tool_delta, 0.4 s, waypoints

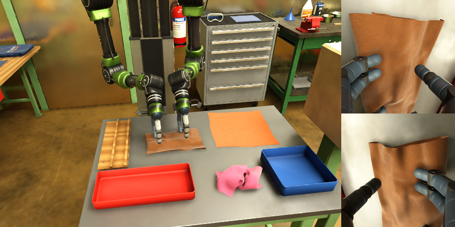R -78 670 856, 4 95 -30, -15 30 94, 49, tips 0 -34 145, 12 32 147, -12 33 147. L 35 669 887, 3 95 -30, 16 -31 -94, 49, tips 0 34 146, 12 -33 147, -12 -33 147. Base. Camera 1560, -2 54 84, 100 4 0

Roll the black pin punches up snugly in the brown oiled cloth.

R500508498500500500501t500500500i500502500m500500500 L500493498500500500501t500500500i500500500m500500500 B500500500
